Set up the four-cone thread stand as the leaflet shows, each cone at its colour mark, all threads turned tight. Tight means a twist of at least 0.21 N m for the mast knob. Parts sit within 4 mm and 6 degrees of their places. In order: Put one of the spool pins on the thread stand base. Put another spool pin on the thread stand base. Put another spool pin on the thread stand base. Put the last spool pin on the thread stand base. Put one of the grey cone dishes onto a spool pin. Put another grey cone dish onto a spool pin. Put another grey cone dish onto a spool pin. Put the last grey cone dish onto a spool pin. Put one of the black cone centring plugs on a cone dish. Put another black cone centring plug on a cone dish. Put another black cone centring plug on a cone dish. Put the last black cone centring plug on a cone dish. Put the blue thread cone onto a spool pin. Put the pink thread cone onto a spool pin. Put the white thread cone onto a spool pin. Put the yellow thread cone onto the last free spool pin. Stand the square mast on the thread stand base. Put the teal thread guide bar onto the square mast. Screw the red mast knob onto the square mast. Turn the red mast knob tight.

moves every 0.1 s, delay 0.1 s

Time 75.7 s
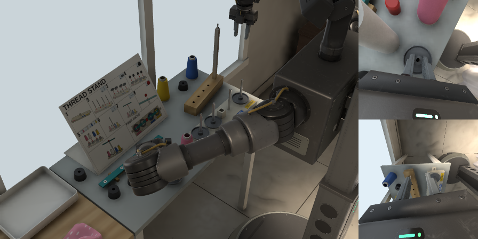C543 R569768670500600500587500451038e627679665 L496826524520588542591500458020e480728444

L501466501
L503454505500498500500
L507449510500497500500
L513450518500495500500
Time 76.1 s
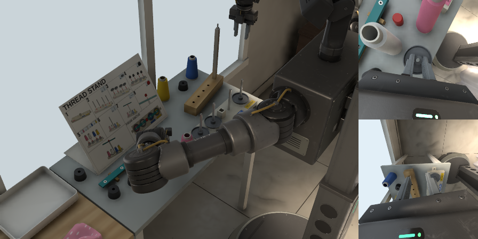C543 R569768670500600500587500451038e627679665 L497811526519588543592500460020e480721441

L518455527500493499500
Re499500500 L523462536500490499500e487480534
L526468541500489500500e485479547
L528474542500488500500e485481559
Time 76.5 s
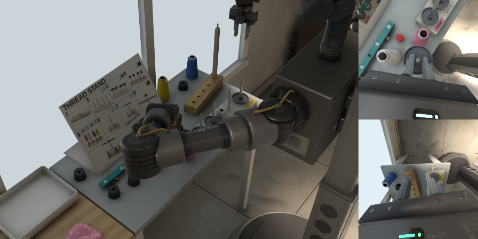C543 R569768670500600500587500451038e627679665 L504794537514588545595500470020e478713447

L529477543500487500500e488481565
L529480545500487500500e493477576
L530484545500487500500e500475583
L530487546500487500500e508473585
